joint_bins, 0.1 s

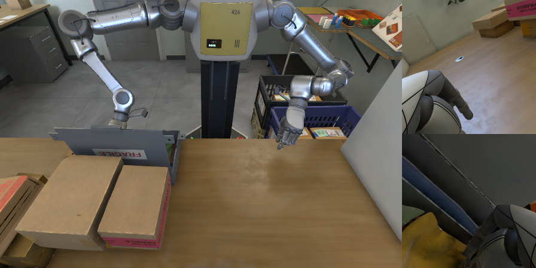R joints 53 82 -100 118 3 -51 102, 557 -430 35, 8 -18 -98, 99 -10 10, 0, tips 17 43 133, 18 59 134, 7 48 68, -11 46 60. L joints 14 54 -19 123 -140 62 -139, 527 213 94, 13 -23 -96, -98 12 -16, 16, tips 15 -28 134, 16 -73 136, 7 -47 80, -11 -43 72. Torso joints 696. Base. Camera 1099 -71 682, -72 -3 -69, -3 100 -1

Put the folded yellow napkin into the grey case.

129 129 128 127 128 130 126 0 128 128 128 128 128 128 128 128 128 128 128 128 128 128 128 128 128 128 128 40 128 128 128 128 128 128 128 128 128 128 128 128 128 128 128 128
